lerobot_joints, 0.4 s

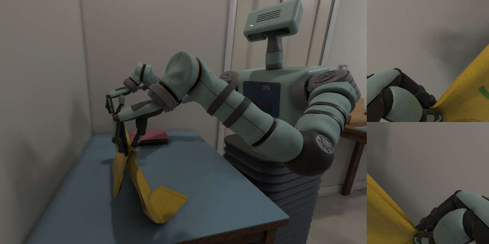R joints 66 44 -28 90 67 -99 69, 663 -211 216, 15 1 -99, 99 -1 15, 0, tips 13 30 105, 18 40 105, 2 40 104. L joints 66 34 -22 88 62 -103 64, 666 170 216, 16 -1 -99, -99 7 -16, 0, tips 13 -30 105, 19 -42 106, 4 -41 105. Torso joints 205. Base. Camera 714 542 371, -41 -88 -25, -91 42 4
{"right_j1.pos": 66.2, "right_j2.pos": 44.2, "right_j3.pos": -27.6, "right_j4.pos": 89.9, "right_j5.pos": 67.3, "right_j6.pos": -99.0, "right_j7.pos": 68.9, "right_grip.pos": 0, "right_thumb_x.pos": 12.8, "right_thumb_y.pos": 29.8, "right_thumb_z.pos": 104.9, "right_index_x.pos": 18.3, "right_index_y.pos": 40.3, "right_index_z.pos": 104.9, "right_middle_x.pos": 2.4, "right_middle_y.pos": 39.8, "right_middle_z.pos": 104.3, "left_j1.pos": 65.9, "left_j2.pos": 34.3, "left_j3.pos": -21.6, "left_j4.pos": 88.2, "left_j5.pos": 62.4, "left_j6.pos": -103.0, "left_j7.pos": 63.5, "left_grip.pos": 0, "left_thumb_x.pos": 12.8, "left_thumb_y.pos": -30.0, "left_thumb_z.pos": 105.4, "left_index_x.pos": 18.6, "left_index_y.pos": -42.0, "left_index_z.pos": 105.5, "left_middle_x.pos": 3.9, "left_middle_y.pos": -41.3, "left_middle_z.pos": 105.4, "t1.pos": 205.3, "forward.pos": 0.0, "left.pos": 0.0, "turn_left.pos": 0.0}

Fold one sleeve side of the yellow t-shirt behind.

{"right_j1.pos": 76.1, "right_j2.pos": 41.1, "right_j3.pos": -27.2, "right_j4.pos": 78.3, "right_j5.pos": 68.3, "right_j6.pos": -95.4, "right_j7.pos": 58.9, "right_grip.pos": 0, "right_thumb_x.pos": 17.6, "right_thumb_y.pos": 65.4, "right_thumb_z.pos": 84.5, "right_index_x.pos": 13.8, "right_index_y.pos": 16.9, "right_index_z.pos": 90.7, "right_middle_x.pos": 4.4, "right_middle_y.pos": 29.9, "right_middle_z.pos": 97.6, "left_j1.pos": 71.8, "left_j2.pos": 35.8, "left_j3.pos": -19.4, "left_j4.pos": 86.2, "left_j5.pos": 64.9, "left_j6.pos": -107.9, "left_j7.pos": 65.5, "left_grip.pos": 0, "left_thumb_x.pos": 17.5, "left_thumb_y.pos": -67.6, "left_thumb_z.pos": 83.8, "left_index_x.pos": 14.5, "left_index_y.pos": -16.6, "left_index_z.pos": 90.4, "left_middle_x.pos": 4.3, "left_middle_y.pos": -29.2, "left_middle_z.pos": 97.9, "t1.pos": 205.4, "forward.pos": 0.2, "left.pos": 0.0, "turn_left.pos": 0.0}
